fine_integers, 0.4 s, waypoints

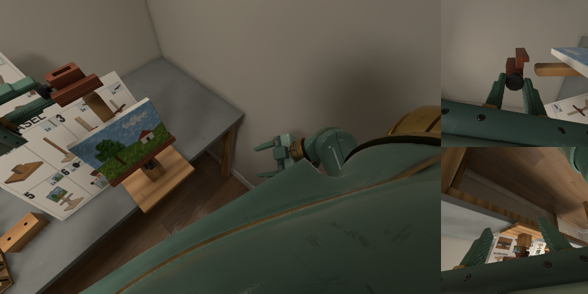R 245 -260 914, 44 50 -75, -87 45 -21, 75. L 465 126 1202, 27 -96 2, 9 1 -100, 28. Base. Head -30 60. Camera 104 -33 1418, 43 -25 -87, -50 -87 0
24542,-26039,91361,-13374,20272,2365,7495,46487,12616,120232,-1911,20293,-20346,2807,0,0,0,-5239,10481

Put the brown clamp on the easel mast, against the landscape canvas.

24538,-26058,91357,-13355,20274,2362,7495,46405,11734,116457,-1706,20433,-20212,7,-3,-3,1,-5233,10481
